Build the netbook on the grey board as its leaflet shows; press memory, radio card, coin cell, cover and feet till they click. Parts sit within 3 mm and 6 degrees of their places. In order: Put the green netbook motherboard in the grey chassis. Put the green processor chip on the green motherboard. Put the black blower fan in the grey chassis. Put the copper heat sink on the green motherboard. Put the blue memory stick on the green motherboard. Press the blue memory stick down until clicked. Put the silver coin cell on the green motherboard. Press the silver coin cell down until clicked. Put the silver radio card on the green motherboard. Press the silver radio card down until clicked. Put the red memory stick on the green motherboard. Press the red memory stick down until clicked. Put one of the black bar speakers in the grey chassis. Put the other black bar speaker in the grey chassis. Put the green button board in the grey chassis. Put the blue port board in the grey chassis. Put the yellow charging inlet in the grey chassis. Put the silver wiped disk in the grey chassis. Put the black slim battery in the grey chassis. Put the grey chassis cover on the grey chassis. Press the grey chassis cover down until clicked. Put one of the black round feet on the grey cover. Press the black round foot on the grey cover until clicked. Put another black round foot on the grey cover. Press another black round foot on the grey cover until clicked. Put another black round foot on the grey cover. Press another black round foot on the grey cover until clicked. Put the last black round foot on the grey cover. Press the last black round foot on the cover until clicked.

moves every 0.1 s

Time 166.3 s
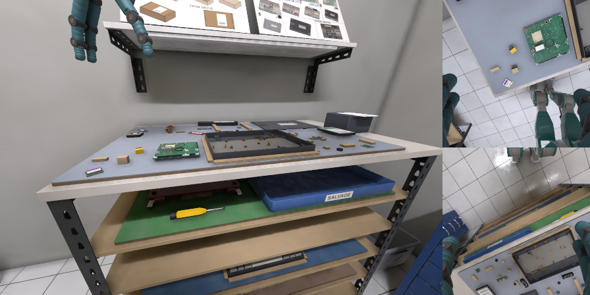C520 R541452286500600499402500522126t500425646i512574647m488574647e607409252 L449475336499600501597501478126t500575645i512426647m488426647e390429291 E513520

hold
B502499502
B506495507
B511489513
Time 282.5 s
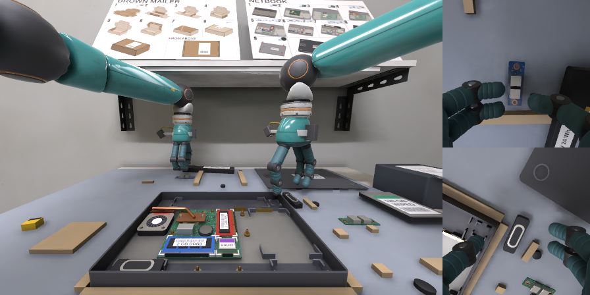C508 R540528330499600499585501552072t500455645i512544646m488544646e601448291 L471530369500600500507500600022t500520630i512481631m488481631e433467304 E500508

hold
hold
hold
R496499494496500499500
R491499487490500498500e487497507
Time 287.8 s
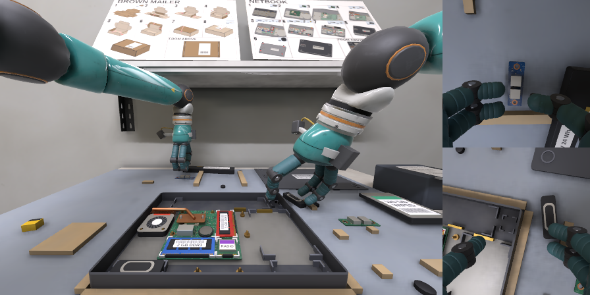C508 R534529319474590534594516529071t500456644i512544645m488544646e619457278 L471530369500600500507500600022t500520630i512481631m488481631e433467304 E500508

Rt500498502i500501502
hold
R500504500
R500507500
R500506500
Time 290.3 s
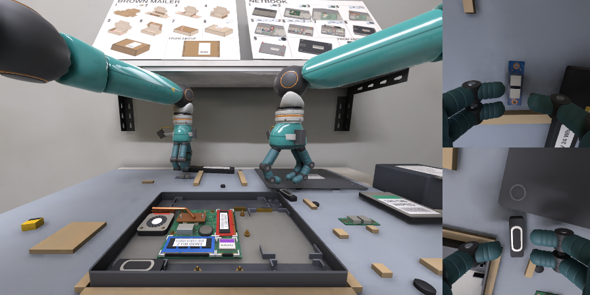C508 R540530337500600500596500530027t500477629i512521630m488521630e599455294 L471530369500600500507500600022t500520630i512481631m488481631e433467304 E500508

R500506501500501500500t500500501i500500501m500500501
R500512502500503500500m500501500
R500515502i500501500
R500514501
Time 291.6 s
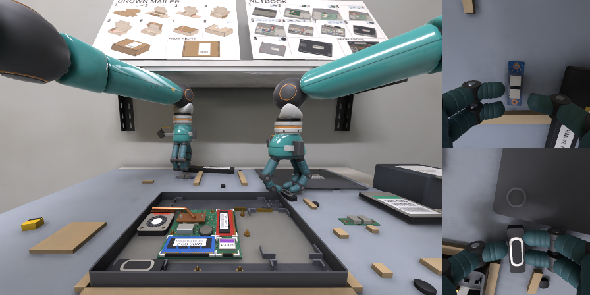C508 R540536337500600500596500527014t500483629i512514630m488515630e599459294 L471530369500600500507500600022t500520630i512481631m488481631e433467304 E500508

Rt500503500i500495500m500495500
Rt500499500i500500501m500500501
R500501500t500501499i500499499m500499499
Rt500503498i500498498m500498498
R500500500
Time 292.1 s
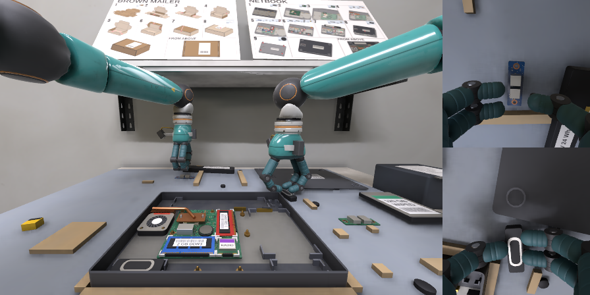C508 R540536337500600500596500527012t500483629i512513631m488513630e599459294 L471530369500600500507500600022t500520630i512481631m488481631e433467304 E500508

R500497500t500504498i500497499m500497499
R500491500
R500485500
R500482500
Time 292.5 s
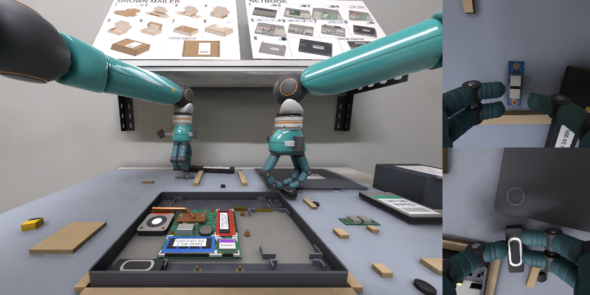C508 R540533337500600500596500527012t500484630i512513631m488513631e599457294 L471530369500600500507500600022t500520630i512481631m488481631e433467304 E500508

R500485500
R500490500
hold
hold
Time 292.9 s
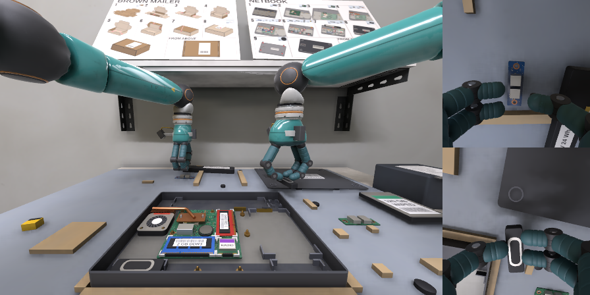C508 R540528338500600500596500527012t500484630i512513631m488513631e599455294 L471530369500600500507500600022t500520630i512481631m488481631e433467304 E500508

hold
R497500494500495500500
R494500485500489500500
R489500470500479500500e505494496
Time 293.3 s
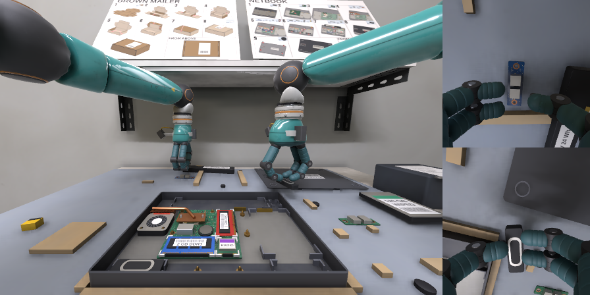C508 R538528335500600500594500534012t500484630i512513631m488513631e600455293 L471530369500600500507500600022t500520630i512481631m488481631e433467304 E500508

R484500458500469500500
R480499448500461500500
R479501443499458500500
R478500442499458500500e494498503
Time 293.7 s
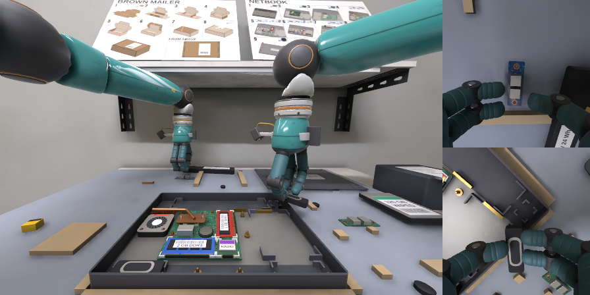C508 R531528314500600500563500578012t500484630i512513631m488513631e601454292 L471530369500600500507500600022t500520630i512481631m488481631e434467304 E500508

R478500442499458500500e488497506
R479501446500460500500e485499508
R482503454500465500500e483502509
R488508469499477500500e486505508
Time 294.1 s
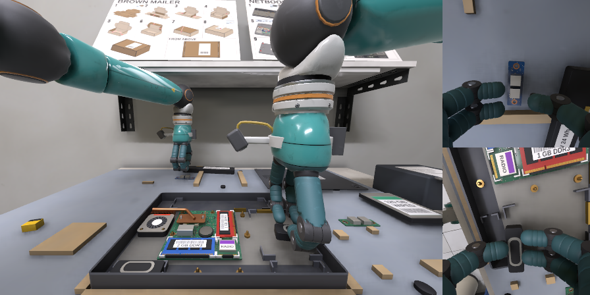C508 R522529291500600501510499600012t500484630i512513631m488513631e595453295 L471530369500600500507500600022t500520630i512481631m488481631e434467304 E500508

R494512485499489500500
R498508495
hold
hold
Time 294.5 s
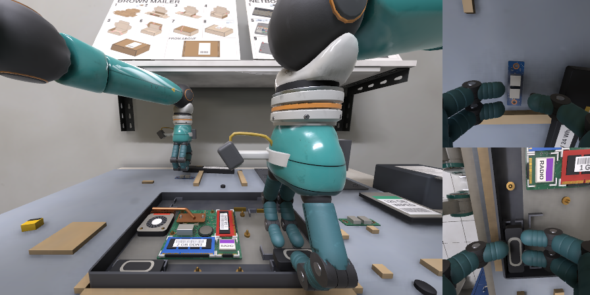C508 R520531286500600500500500600012t500484630i512513631m488513631e593455297 L471530369500600500507500600022t500520630i512481631m488481631e434467304 E500508

hold
R500501500499500500500
R500502500
hold
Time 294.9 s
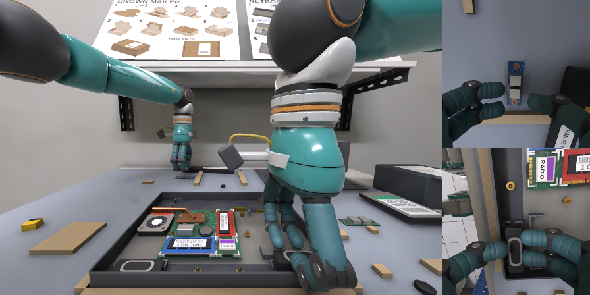C508 R520532286500600499500501600012t500484630i512513631m488513631e593455297 L471530369500600500507500600022t500520630i512481631m488481631e434467304 E500508

hold
hold
R500500499
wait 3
Rt500502499i500498499m500499499
Rt500501500i500499500m500499500
